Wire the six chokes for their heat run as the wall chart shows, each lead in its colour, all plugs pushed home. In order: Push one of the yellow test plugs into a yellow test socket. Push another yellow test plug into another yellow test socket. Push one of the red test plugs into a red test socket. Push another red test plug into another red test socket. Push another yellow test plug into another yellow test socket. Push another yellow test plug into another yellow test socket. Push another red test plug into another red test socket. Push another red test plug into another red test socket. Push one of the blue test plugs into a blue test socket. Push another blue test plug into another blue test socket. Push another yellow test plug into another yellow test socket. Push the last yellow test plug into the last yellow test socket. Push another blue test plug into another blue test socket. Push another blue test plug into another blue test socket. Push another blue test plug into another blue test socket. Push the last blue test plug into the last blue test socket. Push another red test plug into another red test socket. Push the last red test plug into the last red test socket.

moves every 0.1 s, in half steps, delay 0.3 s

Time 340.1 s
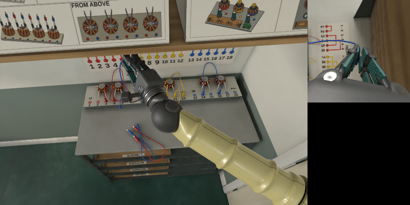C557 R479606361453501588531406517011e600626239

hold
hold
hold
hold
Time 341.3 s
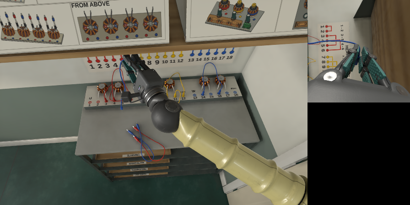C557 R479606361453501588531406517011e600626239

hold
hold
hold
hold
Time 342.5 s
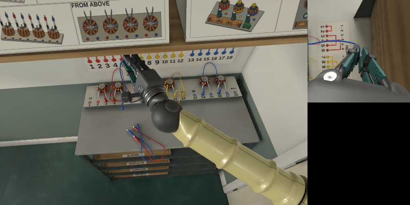C557 R479606361453501588531406517011e600626239

hold
hold
hold
hold
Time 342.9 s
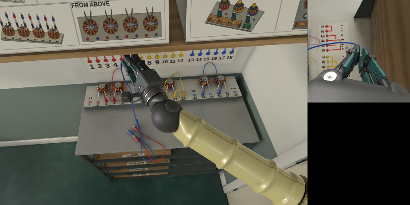C557 R479606361453501588531406517011e600626239

hold
hold
hold
hold
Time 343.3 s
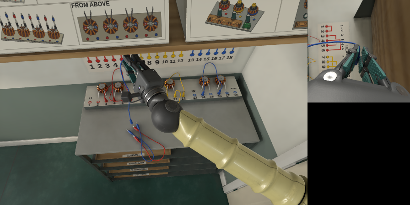C557 R479606361453501588531406517011e600626239

hold
hold
hold
hold
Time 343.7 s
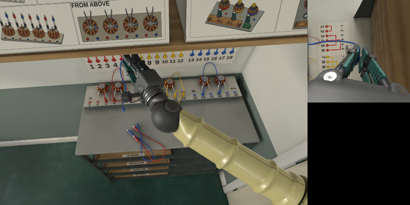C557 R479606361453501588531406517011e600626239

hold
hold
hold
hold
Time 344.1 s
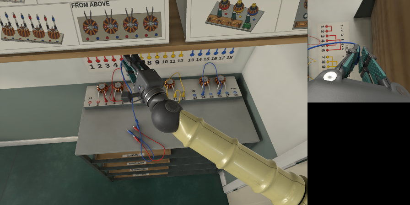C557 R479606361453501588531406517011e600626239

hold
hold
hold
hold
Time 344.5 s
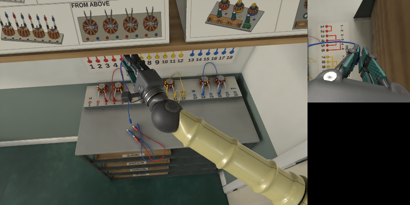C557 R479606361453501588531406517011e600626239

hold
hold
hold
hold
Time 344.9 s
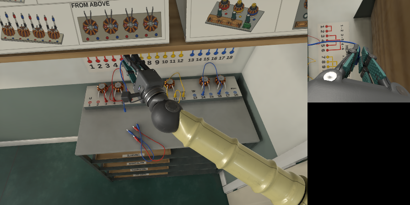C557 R479606361453501588531406517011e600626239

hold
hold
hold
hold
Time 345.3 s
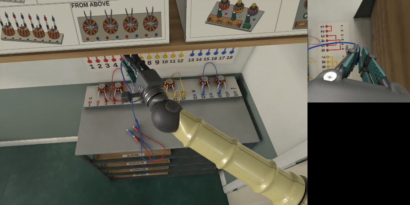C557 R479606361453501588531406517011e600626239

hold
hold
hold
hold
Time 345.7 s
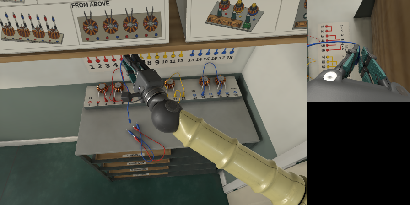C557 R479606361453501588531406517011e600626239

hold
hold
hold
hold
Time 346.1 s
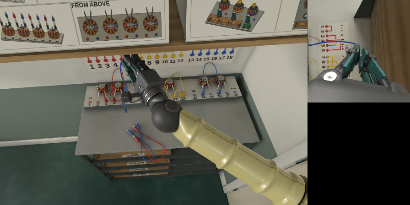C557 R479606361453501588531406517011e600626239

hold
hold
hold
hold
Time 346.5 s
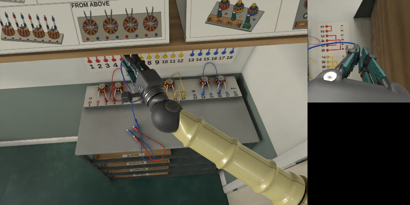C557 R479606361453501588531406517011e600626239

hold
hold
hold
hold
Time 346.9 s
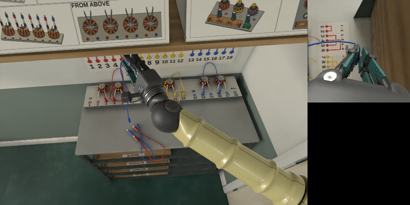C557 R479606361453501588531406517011e600626239

hold
hold
hold
hold
